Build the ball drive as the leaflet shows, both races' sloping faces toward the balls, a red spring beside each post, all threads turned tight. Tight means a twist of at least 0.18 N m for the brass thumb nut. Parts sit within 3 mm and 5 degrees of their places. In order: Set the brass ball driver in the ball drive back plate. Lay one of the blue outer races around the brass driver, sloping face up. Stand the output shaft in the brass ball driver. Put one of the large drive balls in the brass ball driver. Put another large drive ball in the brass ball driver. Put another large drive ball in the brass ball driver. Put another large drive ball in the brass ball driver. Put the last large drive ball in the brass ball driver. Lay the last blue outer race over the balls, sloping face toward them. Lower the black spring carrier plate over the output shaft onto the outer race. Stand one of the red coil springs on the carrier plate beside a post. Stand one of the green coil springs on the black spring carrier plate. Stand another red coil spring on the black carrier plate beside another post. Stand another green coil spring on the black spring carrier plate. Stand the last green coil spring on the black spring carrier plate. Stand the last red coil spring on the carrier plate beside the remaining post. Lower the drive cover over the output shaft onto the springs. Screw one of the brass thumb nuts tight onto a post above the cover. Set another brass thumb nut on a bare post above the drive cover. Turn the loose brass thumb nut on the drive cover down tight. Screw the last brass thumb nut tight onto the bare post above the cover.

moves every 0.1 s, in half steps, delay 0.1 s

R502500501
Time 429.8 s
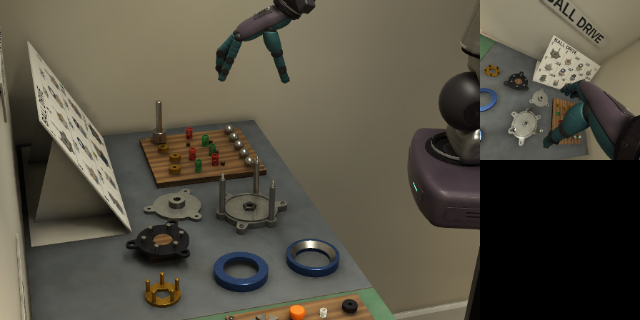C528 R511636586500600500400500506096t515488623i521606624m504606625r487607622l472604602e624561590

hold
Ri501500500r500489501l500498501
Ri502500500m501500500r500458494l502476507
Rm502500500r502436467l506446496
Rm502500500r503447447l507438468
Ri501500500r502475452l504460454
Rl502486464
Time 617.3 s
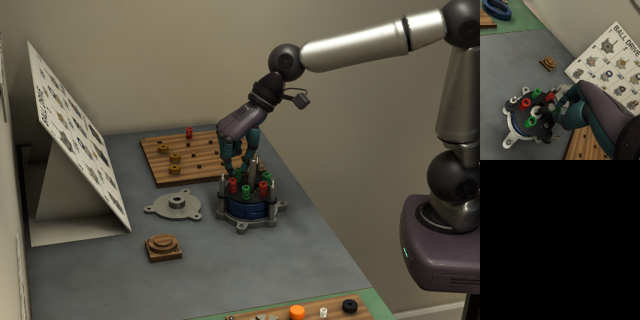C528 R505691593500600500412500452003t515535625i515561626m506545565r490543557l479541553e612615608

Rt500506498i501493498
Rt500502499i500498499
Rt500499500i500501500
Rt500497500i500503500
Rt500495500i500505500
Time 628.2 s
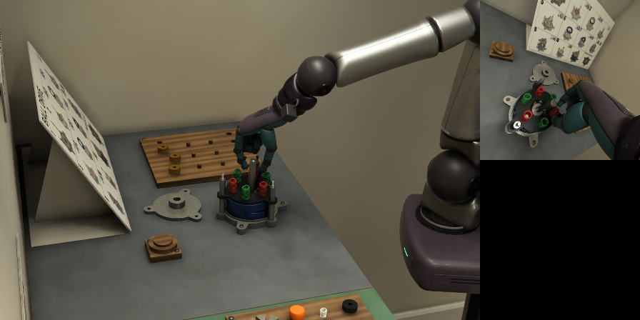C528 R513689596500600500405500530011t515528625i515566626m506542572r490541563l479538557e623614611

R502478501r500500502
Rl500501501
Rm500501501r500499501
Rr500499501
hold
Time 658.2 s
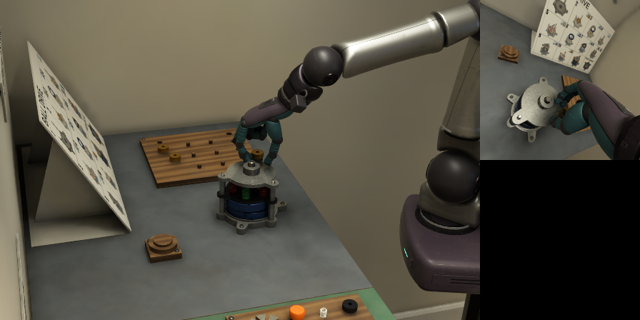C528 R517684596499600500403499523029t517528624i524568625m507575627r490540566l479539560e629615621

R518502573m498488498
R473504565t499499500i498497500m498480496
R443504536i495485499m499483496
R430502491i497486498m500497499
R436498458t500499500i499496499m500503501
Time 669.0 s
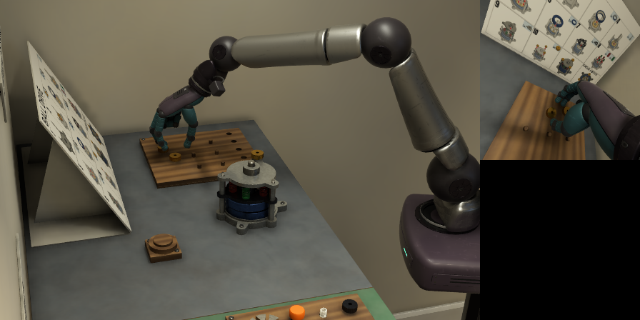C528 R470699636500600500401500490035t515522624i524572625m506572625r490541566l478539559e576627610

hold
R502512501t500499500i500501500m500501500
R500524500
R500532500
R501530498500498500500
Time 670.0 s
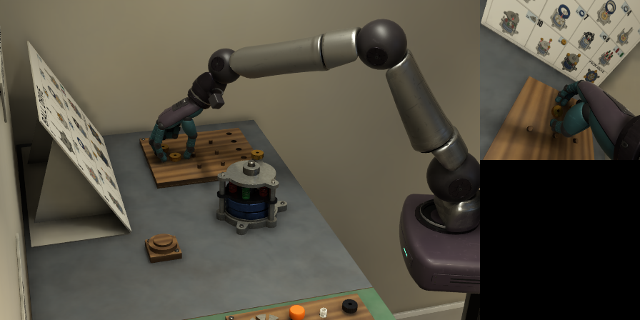C528 R469706636500600500401500489037t514521624i524573625m506573625r490541566l478539559e574628611

hold
Rt501506500i500495500m500494500
Rt501512500i500489500m500488500
Ri500488500m500488500
Rt500501500i499499500m500499500
Rt500505498i499500499m500499498r500500499l501500499
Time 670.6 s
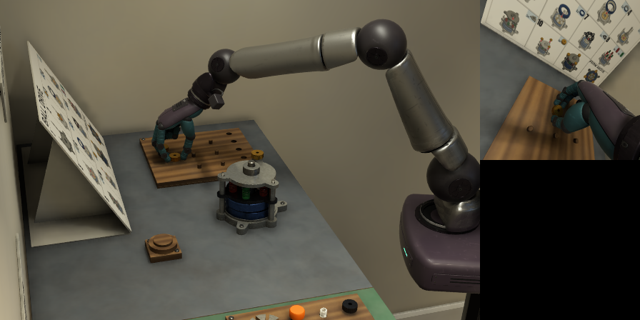C528 R469706636500600500401500489021t515528625i524563626m506564626r490541566l478539559e574628611

Rt501513496i499497498m500496497r500500497l501500497
R502498501t501509497i499497499m500496498
R502490501t500505499r500500497e499502493
R503480499t500506498i499496499r500500497l501500498e502500492
R505468498t500509497m500495498l501500498e506496492
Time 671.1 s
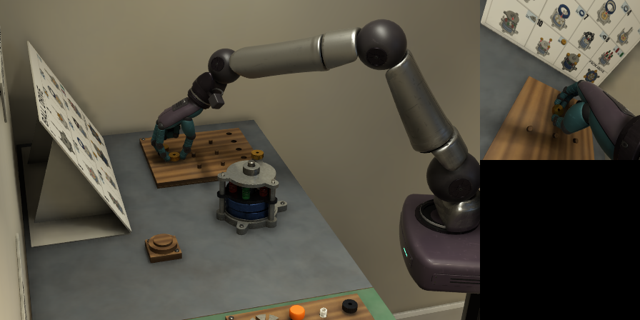C528 R469706636500600500401500489020t516530624i523565625m506565625r490541563l479539557e574628610

R509458496500498500500r500500497l500500498e512492495
R515446488500494500500t501510497i500494498m499493498r500500497l500500498e521486495
R524436476500490500500t501510498l500500498
R542430454500482500500r499501497l500501498
R561428435500476500500i499495499l500501498
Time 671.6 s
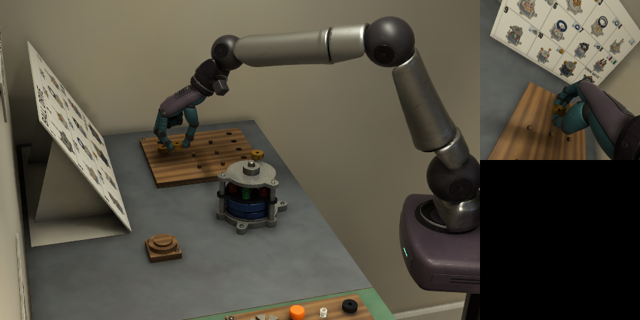C528 R471696633500600500401500485018t515530623i524564624m506564625r491540559l479539553e578626609

R577436418500470500500
R584446409498466499500
R589456404498462499500t501511497r500501499l500501499
R590462401498462499500t501513496i499494498
R593462400500460500500t501515495i499493498m500493497
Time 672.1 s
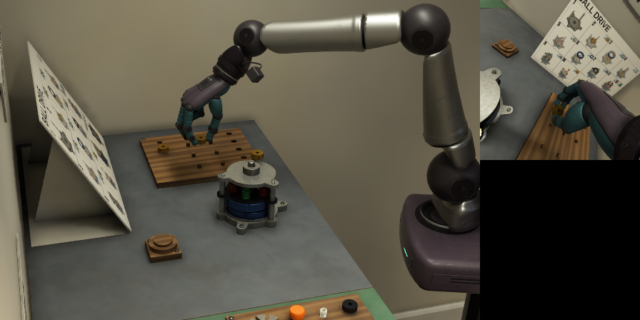C528 R486685616500600500407500464018t515530624i523564625m506564625r490542557l478541551e593619607

R593464400500460500500t501517495i499492498m500492497r500501499l500501500
R592464402500462500500
R592464402498462499500t501517495i499491498m500491497
R592464402498462499500t501514496i499492498m500492498
R592466402498462499500t501516495i499491497m500491497
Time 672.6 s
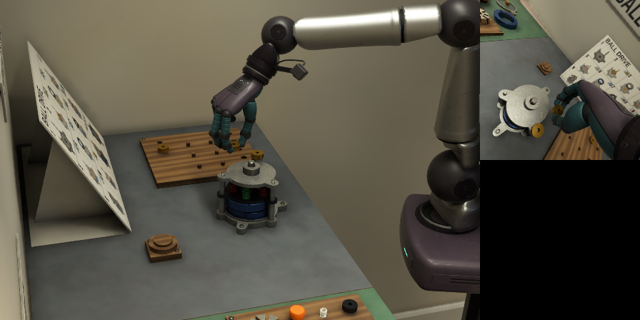C528 R505678596500600500419500441018t515531624i524564625m506564625r490543556l478542551e611615608

R588476406500464500500t501514496i499492498m500492497
R579492415500466500500t501511496i499494498m500494497
R561514435500474500500t501511497
R543530457500482500500
R524536476t501512497
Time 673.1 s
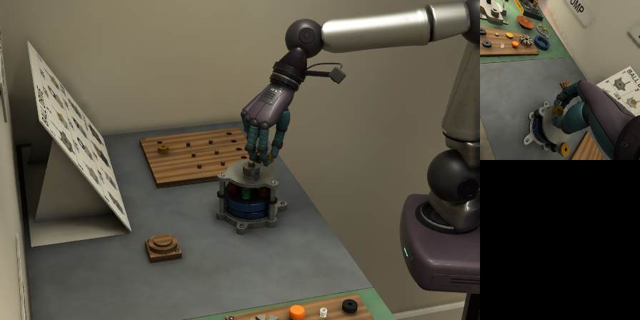C528 R521677578499600500436500423018t515530624i524563625m506563625r490543556l478542551e623614611

R513534489m500495498
R506522497498498499500
R503512499
hold
hold
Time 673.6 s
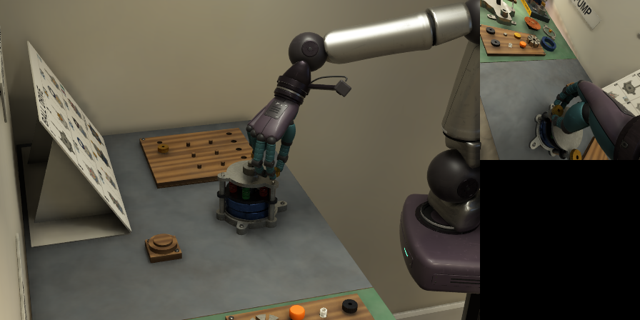C528 R522681577500600500437499422018t515530624i524563625m506564625r490543556l478542551e623614611

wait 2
R503502504
R503504506
R503506506
R502506505
R501506503
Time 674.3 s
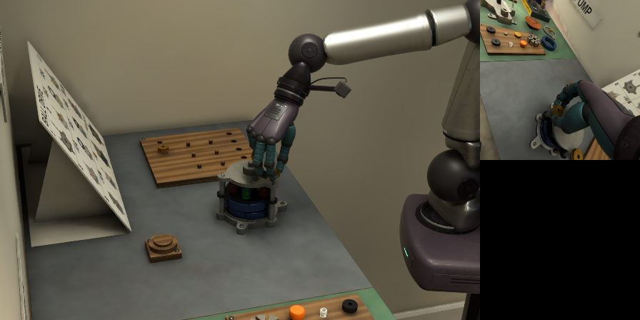C528 R522682577500600499437499422018t515530624i524563625m506564625r490543556l478542551e623614611

R501506503
R502506501
R502504501
R502504501
R501504503
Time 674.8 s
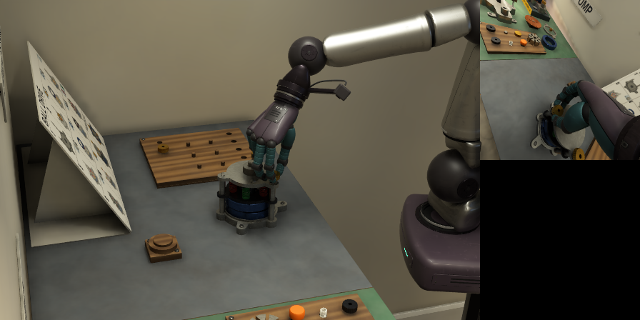C528 R522683577500600499437499422018t515530624i524563625m506564625r490543556l478542551e623614611

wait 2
Rt501509498i499495499m500496499
Rt500503500i500498500m500498500
Rt500499500i500501500m500501500
Rt500497500i500503500m500503500
Rt500497500i500503500
R502500501m500502500
hold
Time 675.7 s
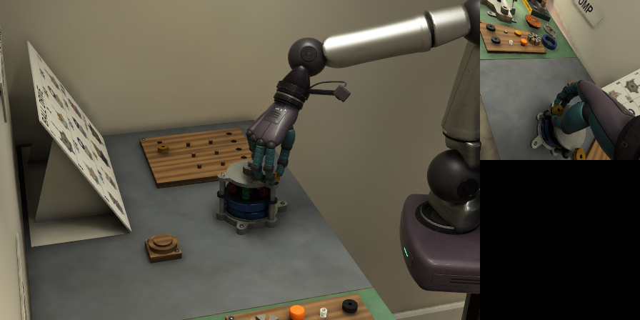C528 R522684578500600499437500422024t515528624i524567625m506567625r490543556l478542551e622614611

Rt500498500m500501500r500498503l500500502
Ri500501500r500498506l501498505
Rt500498500m500501500r500499505l501497505
R499500497i499501500r500500503l501498505
R487498482r500500502l500500503
R478498464r500500502l500500502
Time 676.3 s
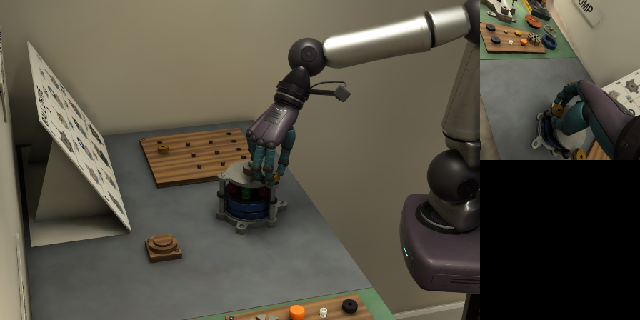C528 R522684577500600499437499422028t515525624i524568625m506568625r490541561l479539556e622614611

R494498452r500500502l500500502
R521498452r500500502
R548500487t502512499r500500502
R558500531t502516498
R537500567t501508499r500500501
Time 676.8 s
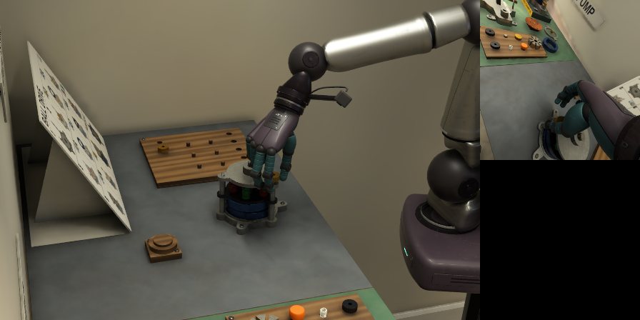C528 R524684571500600500437500422030t515523625i523568625m506569625r490541565l478539559e625614611

R507500578500500500500t500501500r500499501
R474500575t499498501
R453500568
R438502528t499498500m498485497
R433502485t500499500i497490499m499483496
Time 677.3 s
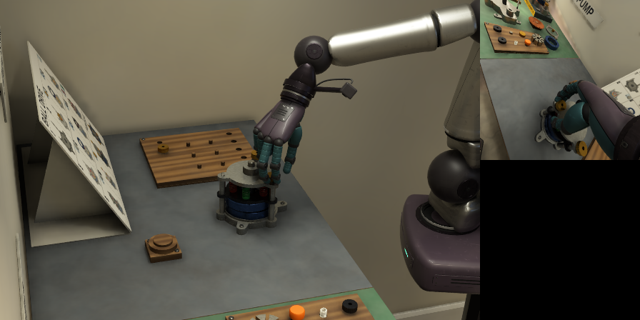C528 R525684581500600499439499421038t515526625i527578626m507581628r490540566l478539559e625614611

R461502446i497484498m500494498
R498500422i499494499m500501500
R530498425i500499500
R551498441i500502500
R567500481t509506500
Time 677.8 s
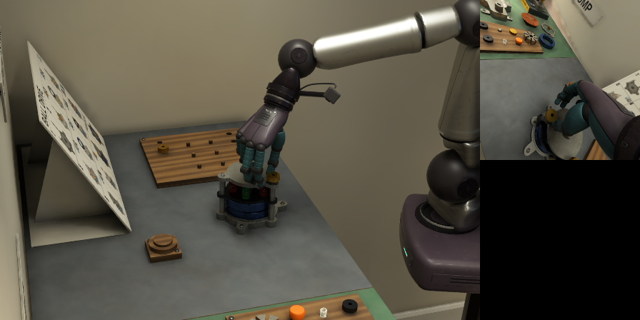C528 R518684575500600500437500422033t507520624i523567625m506567625r490540566l478539559e618614609

R569500523t515513500
R540500562t509514499
R504500579t501503499
R474500575t498499500
R453500568m499494499
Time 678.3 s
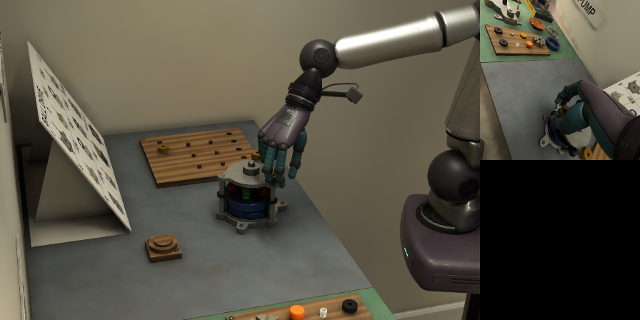C528 R528684577500600499438499422029t518527624i523568625m507575626r490540566l478539559e627614612

R439502527m499485497
R433502485i497490499m499483497
R461502446i497484499m500494499
R497500424i499493499m500501500
R529498427i500499500
